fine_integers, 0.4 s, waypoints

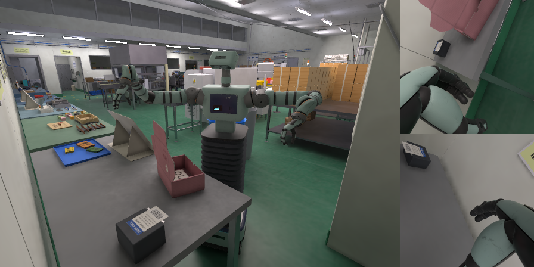R 529 -452 359, 2 0 -100, 100 4 3, 81, tips 13 -18 99, 18 96 100, 4 97 101. L 396 398 198, 13 11 -98, -64 77 0, 34, tips 13 -16 104, 18 -63 105, 3 -62 105. Base. Camera 1399 268 545, -90 -30 -31, -31 95 -1
52946,-45222,35924,21598,22593,305,8060,1258,-1802,9930,1778,9630,9972,384,9697,10145,39597,39766,19804,-10195,27957,923,3406,1267,-1588,10418,1776,-6278,10501,336,-6230,10506,0,0,0

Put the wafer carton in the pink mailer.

52876,-45262,35945,21593,22598,313,8060,1261,-1810,9928,1780,9647,9972,384,9712,10115,39524,39719,19846,-10199,27951,915,3409,1267,-1588,10414,1773,-6208,10502,341,-6208,10526,718,-12494,-1065
